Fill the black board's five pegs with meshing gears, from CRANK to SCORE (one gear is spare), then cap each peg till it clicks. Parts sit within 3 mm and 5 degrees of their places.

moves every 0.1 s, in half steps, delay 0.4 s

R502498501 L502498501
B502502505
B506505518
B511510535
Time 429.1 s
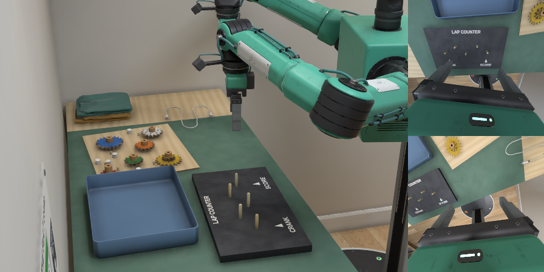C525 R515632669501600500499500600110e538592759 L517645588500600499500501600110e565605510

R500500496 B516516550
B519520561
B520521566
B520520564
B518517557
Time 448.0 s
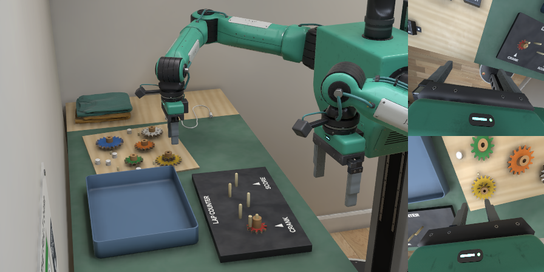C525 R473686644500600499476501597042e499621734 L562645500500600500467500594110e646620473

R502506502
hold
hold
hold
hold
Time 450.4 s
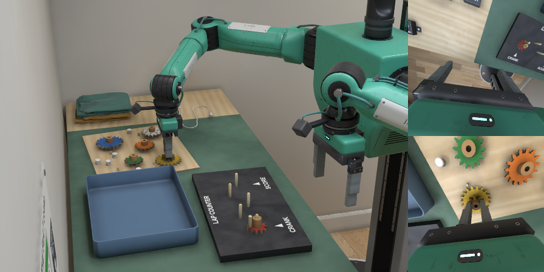C525 R469700649500600500477500597021e500628736 L562645500500600500467500594110e646620473

R515428478
R532440448498498500500
R546462424
R554480413500498500500
R554490411
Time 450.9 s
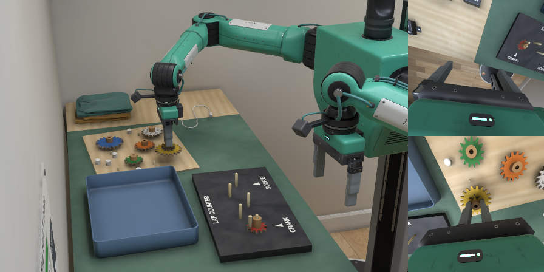C525 R470688648500600500477500597021e500625737 L562645500500600500467500594110e646620473

R556494409500498500500
R556496409498498500500
R556494409498498500500
R556494411498498500500
R556494411
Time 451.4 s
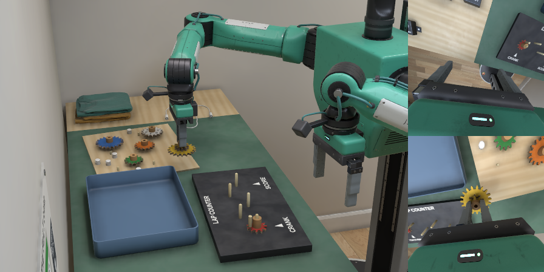C525 R483681626500600501476500597021e494621722 L562645500500600500467500594110e645620473

R556494411498498500500
R556492411498496500500
R556492411
R556492411
R554494413500498500500
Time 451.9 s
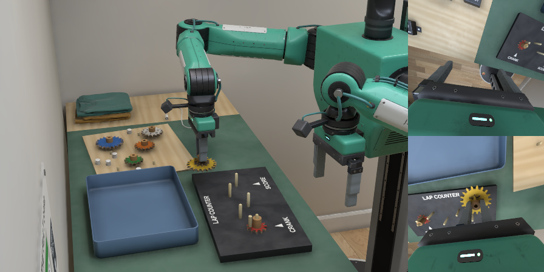C525 R498680602500600500474500597021e489621698 L562645500500600500467500594110e645620473

R551496419
R545500428
R540506439498498502500
R531512454
R523520469498498500500
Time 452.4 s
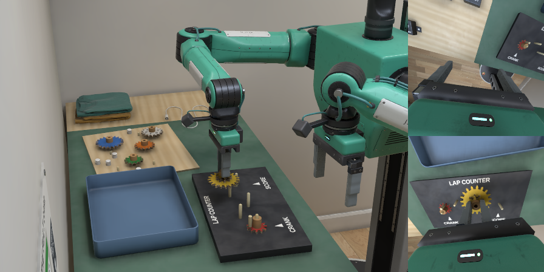C525 R512679577500600501472499596021e490620671 L562645500500600500467500594110e645620473

R513520482
R507516493
R502508498
R502502502
hold
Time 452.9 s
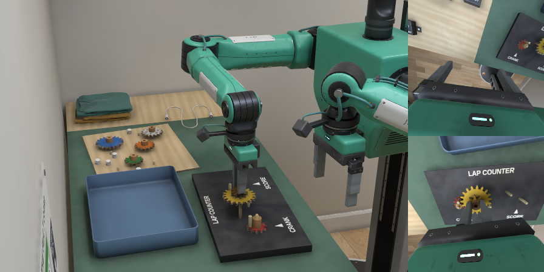C525 R520683564500600500470500596021e494622655 L562645500500600500467500594110e645620473

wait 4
R500500502
R500504502
R502508502
R502508502
R502508502
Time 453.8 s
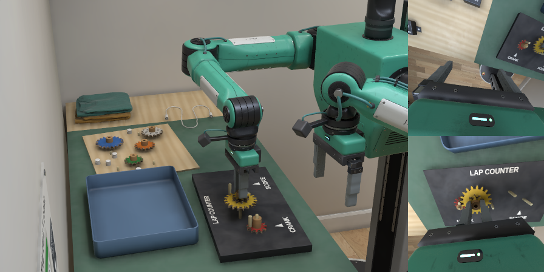C525 R521685563500600500470500595021e495624653 L562645500500600500467500594110e645620473

R502508502
R502510502
R502512502
R500510502
R500508502
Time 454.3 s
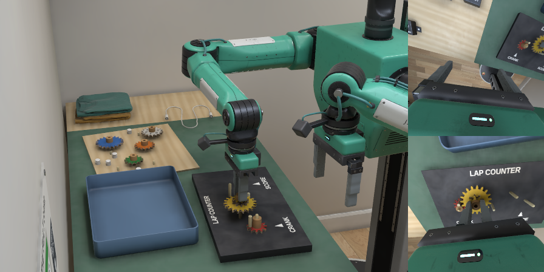C525 R521687563500600500470500595021e495625653 L562645500500600500467500594110e645620473

R502508502
R502510502
R502510502
R500508502
R502508502
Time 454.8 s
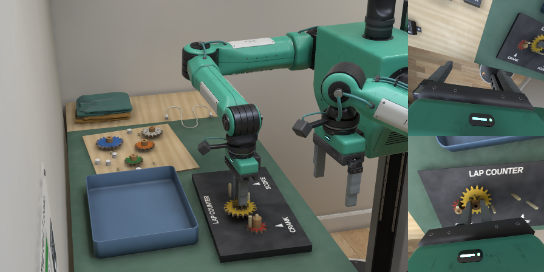C525 R521690563500600500470500595021e495626653 L562645500500600500467500594110e645620473

R502508502
R502510502
R500510502
R500510502
R502508502
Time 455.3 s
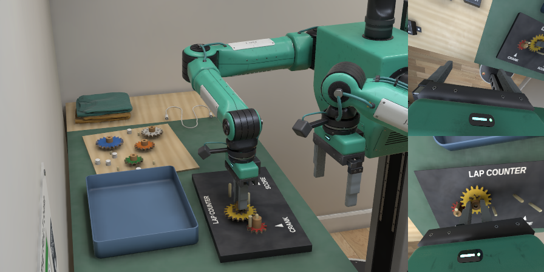C525 R521693563500600500470500595021e495628653 L562645500500600500467500594110e645620473

R502508502
R502506502
hold
hold
R500500502500500500513
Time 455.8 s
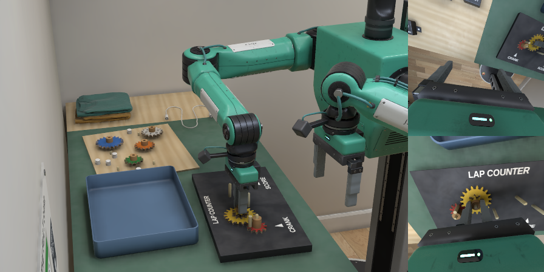C525 R521696563500600500470500596021e495630653 L562645500500600500467500594110e645620473

hold
R502500502
hold
hold
hold
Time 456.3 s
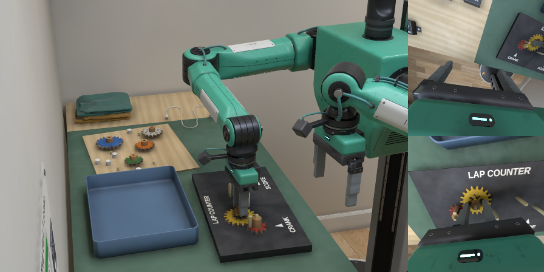C525 R521696563500600500470500595034e495630652 L562645500500600500467500594110e645620473

R502480502
R499462504
R490442513
R480436527
R458452550500502500500
R440480574500506500500
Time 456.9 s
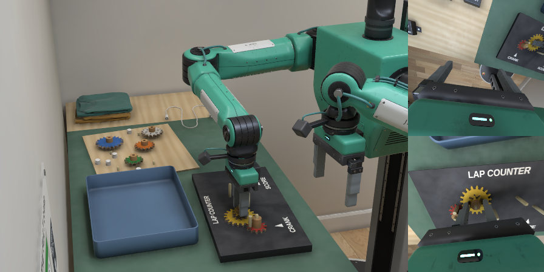C525 R521695563500600500470500595034e495629653 L562645500500600500467500594110e645620473

R431494585500506500500
R431498585500506500503
R431498583500506500500
R431500583500506500500
R431500583
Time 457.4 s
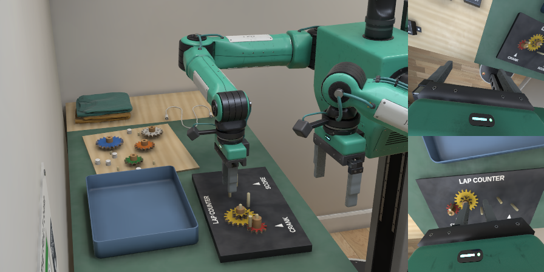C525 R512684572500600500472500596034e491623664 L562645500500600500467500594110e645620473

R431498583502504500500
R431498585502506500500
R431498585500506500500e505498572
R431500585500506500500e508498568
R431498583500506500500e510498564
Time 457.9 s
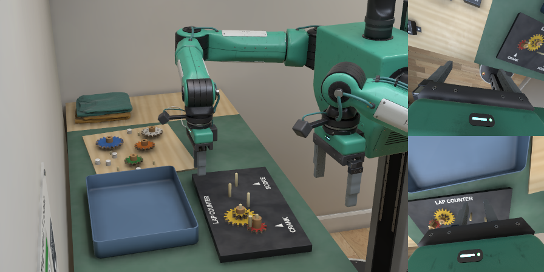C525 R493684594500600499477501597037e488624689 L562645500500600500467500594110e646620473

R431500583502506500500
R429498582502506500503
R431498585500506500500
R431500585500506500500
R431500585500506502500
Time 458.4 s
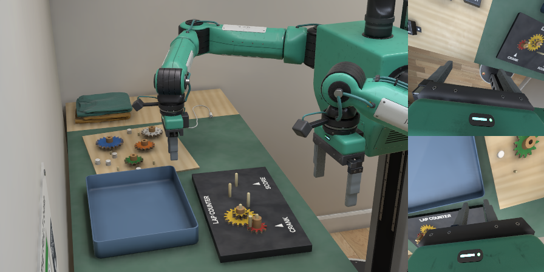C525 R474684616500600500482500598037e490624709 L562645500500600500467500594110e646619473

R431498583500506502500
R431498583502506500500
R431498583502506500500e509496522
R431500583500504500500
R431498583500504500503
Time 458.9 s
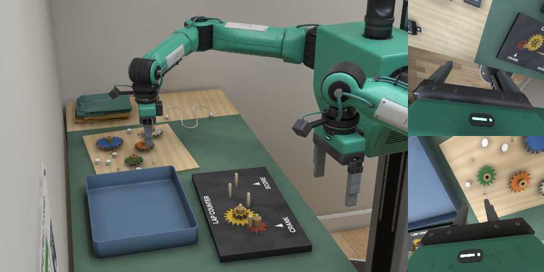C525 R455684638500600500487500599040e494625724 L562645500500600500467500594110e646620473

R436500577500506500500
R441504572502506502500
R448512561502504502500
R458518550
R472524536500502500500
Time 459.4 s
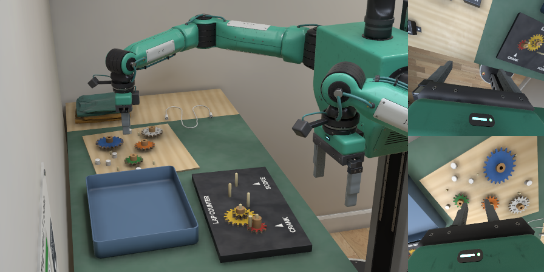C525 R435684660501600500492500600043e497625731 L562645500500600500467500594110e646620473

R484526524
R492522511500502502500
R497514504
R502506502
hold
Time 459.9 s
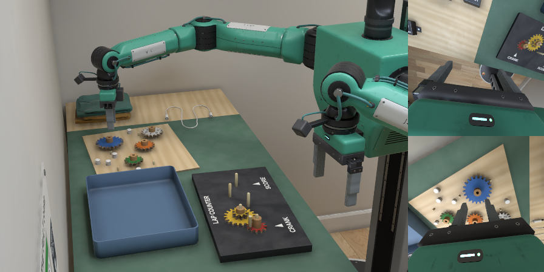C525 R422688675501600500495500600043e497627732 L562645500500600500467500594110e646620473

hold
hold
hold
hold
hold
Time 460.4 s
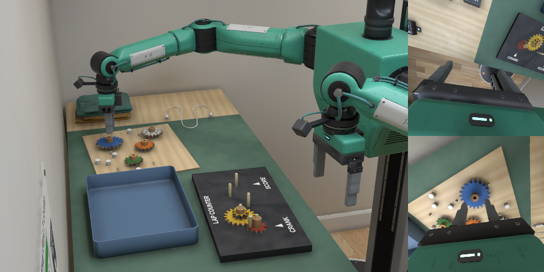C525 R421691677500600500496500600043e497629732 L562645500500600500467500594110e646620473

R502498500
hold
hold
R496514497
R490528497
R492536497
R496536499
R500528502
R502516502
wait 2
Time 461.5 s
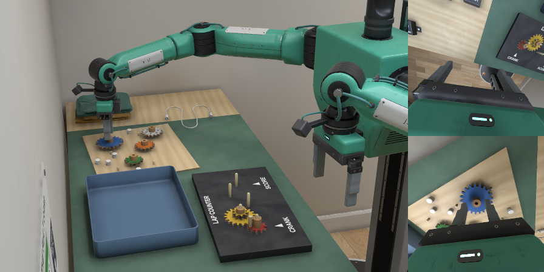C525 R419698676500600500496500600043e497631730 L562645500500600500467500594110e646620473

R502498500
R502498500500500500460
R502498500500500500460
R502498502500500500461
hold
hold
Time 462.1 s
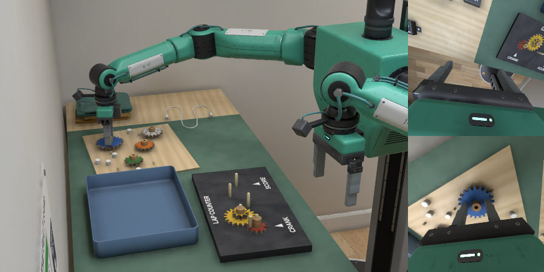C525 R419701676500600500496500600043e496633729 L562645500500600500467500594110e646620473

R502498500
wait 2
R502488500
R502472500
R504448499
R509424493
R528422476
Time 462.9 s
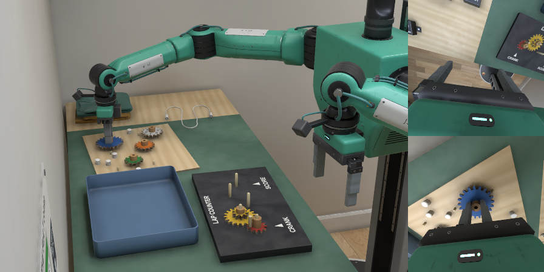C525 R419701676500600500496500600021e496633729 L562645500500600500467500594110e646620473

R556444452500498500500
R575468434
R580484427500498500500
R582494424
R585496422498498498500
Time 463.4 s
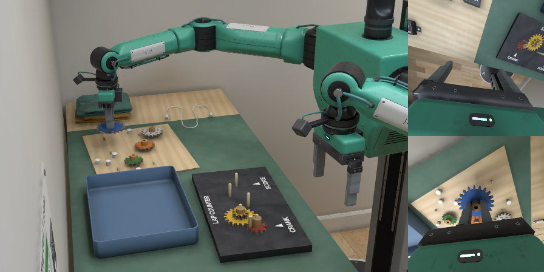C525 R423686672500600500496500600021e497628731 L562645500500600500467500594110e646620473

R585496422498498498500
R584496424500496500500
R584496424
R584496424
R584496424498498498500
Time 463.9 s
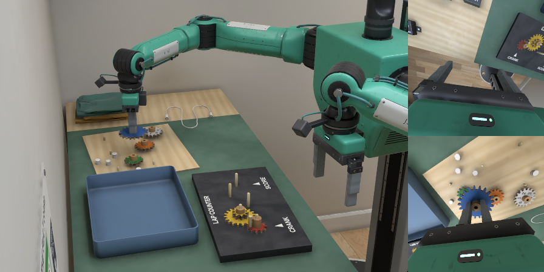C525 R445682652500600500494500600021e497626731 L562645500500600500467500594110e646620473

R584494424
R584494424498498500500
R584496424
R584496426500496500500
R584496426
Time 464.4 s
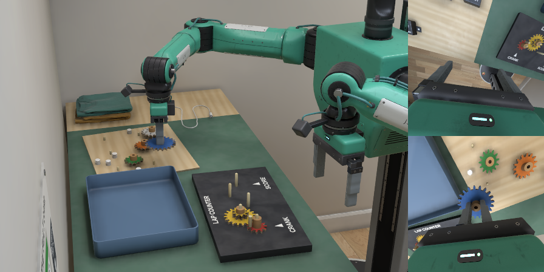C525 R468682631500600500492500600021e494626723 L562645500500600500467500594110e646620473

R584494426498498500500
R584494424
R584494424498498500500
R584496426
R582496427498496498500
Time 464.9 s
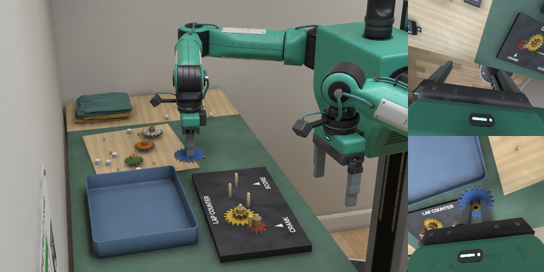C525 R490681610500600501490499599021e489626706 L562645500500600500467500594110e646620473

R580496429
R572498436
R561504447
R549512459500498500500
R535520471
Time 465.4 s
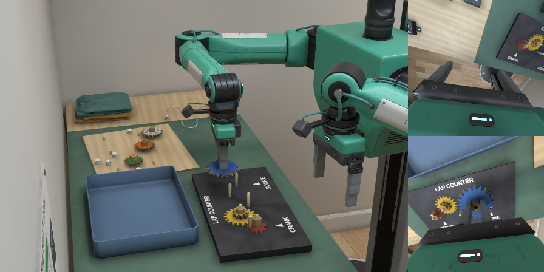C525 R512680589500600500488500599021e488626683 L562645500500600500467500594110e645620473

R523522483
R511518494498500500500
R504510501
R502504502
hold
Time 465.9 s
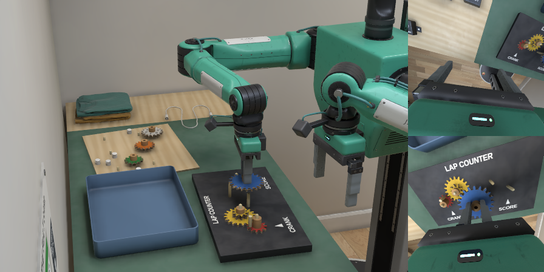C525 R526683577500600501487499599021e491627665 L562645500500600500467500594110e645620473

hold
hold
hold
hold
R501500504
R501502504
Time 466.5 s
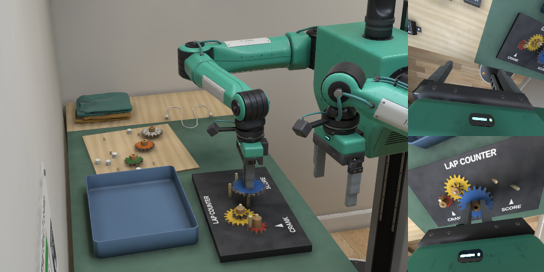C525 R526686576500600500487500599021e491629664 L562645500500600500467500594110e645620473

R501506504
R502508502
R502510502
R502510502
R502508502
R500508502
R500510502
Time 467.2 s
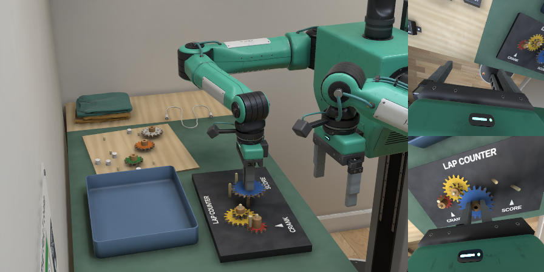C525 R527688577500600500487500599021e491630664 L562645500500600500467500594110e645620473

R502510502
R502508502
R502508502
R502510502
R502510502
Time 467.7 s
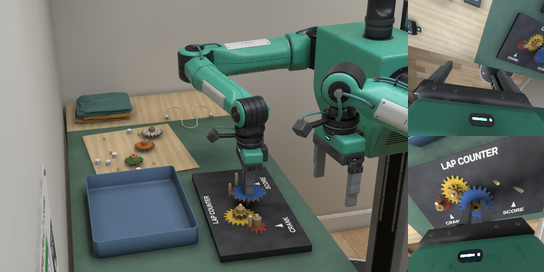C525 R526690577500600500487500599021e491631664 L562645500500600500467500594110e645620473

R502508502
R502508502
R502510502
R500510502
R500508502
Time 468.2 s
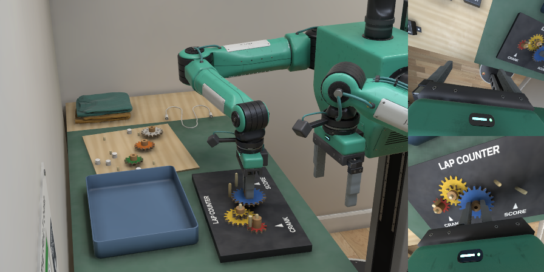C525 R527693577500600500487500599021e491633664 L562645500500600500467500594110e645620473

R502508502
R502510502
R502508502
hold
hold
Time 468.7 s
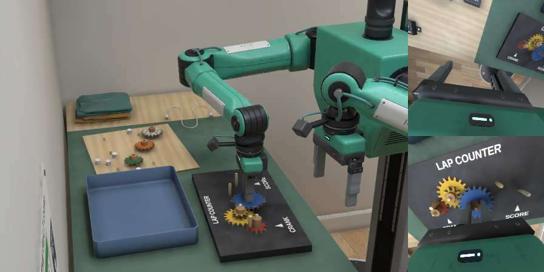C525 R526696577500600500487500599021e491635664 L562645500500600500467500594110e645620473

R502500502500500500513
hold
hold
hold
hold
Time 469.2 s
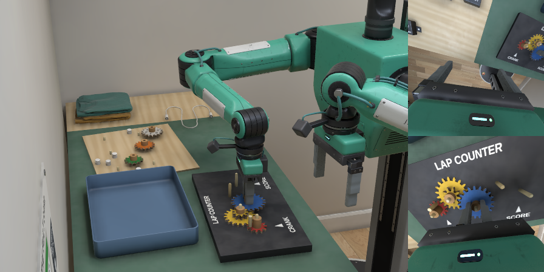C525 R526697577500600500487500599023e492635664 L562645500500600500467500594110e645620473

hold
R500480502
R499460504
R490440511
R476432523500498500500
R449450545
R428476562500498500503
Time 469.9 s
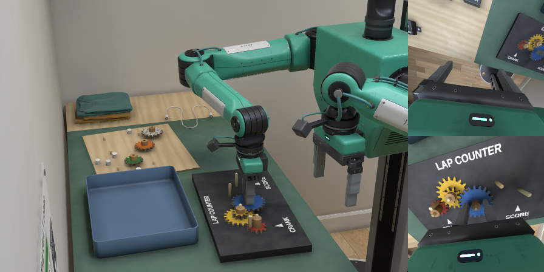C525 R526695577500600500487500599034e491635664 L562645500500600500467500594110e645620473

R416492572500498500500
R416498572500496500500
R416500572
R416498572502498502500
R416498572502498502500
